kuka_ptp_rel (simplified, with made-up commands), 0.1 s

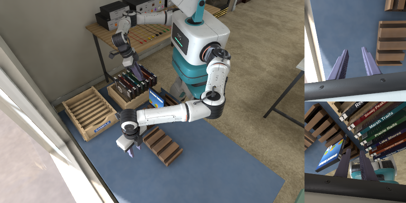R joints 93 12 -84 82 -67 95 96, 390 25 991, -32 13 -94, -38 -92 0, 25. L joints 99 55 -104 69 -83 86 -46, 538 440 928, 0 0 -100, -85 -52 0, 38. Torso joints 354. Base. Camera 565 794 1693, -20 -61 -77, -95 32 -1

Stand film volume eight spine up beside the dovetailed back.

R: PTP_REL {A1 -0.74, A2 1.24, A3 0.40, A4 0.90, A5 0.95, A6 -1.56, A7 3.25}
